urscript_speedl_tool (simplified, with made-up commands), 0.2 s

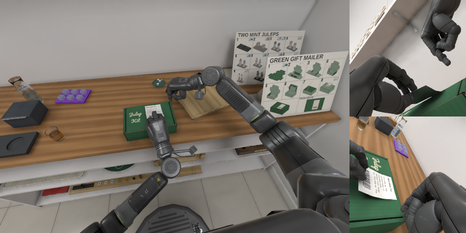R -12 460 488, -29 95 10, -90 -30 32, 0, tips 21 44 80, 17 48 124, 6 43 74, -10 40 66, -22 39 60. L -76 479 394, -34 38 86, 13 92 -36, 0, tips 15 -40 124, 24 -51 125, 6 -54 125, -10 -41 59, -21 -41 53. Base. Head -12 48. Camera 1385, 0 77 64, 100 -1 0

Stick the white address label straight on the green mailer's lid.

right: speedl(in_tool([0.000, 0.000, 0.000, 0.00, 0.00, 0.00]), a=5)
right: rq_move(255)
right: set_thumb([0.000, 0.000, 0.000])
right: set_index([0.000, 0.000, 0.000])
right: set_middle([0.000, 0.000, 0.000])
right: set_ring([0.000, 0.000, 0.000])
right: set_little([0.000, 0.000, 0.000])
left: speedl(in_tool([0.000, 0.017, 0.005, 0.00, 0.00, 0.00]), a=5)
left: rq_move(255)
left: set_thumb([0.000, 0.000, 0.000])
left: set_index([0.000, 0.000, 0.000])
left: set_middle([0.000, 0.000, 0.000])
left: set_ring([0.000, 0.000, 0.000])
left: set_little([0.000, 0.000, 0.000])
set_base([0.000, 0.000, 0.00])
set_head([0.00, 0.00])
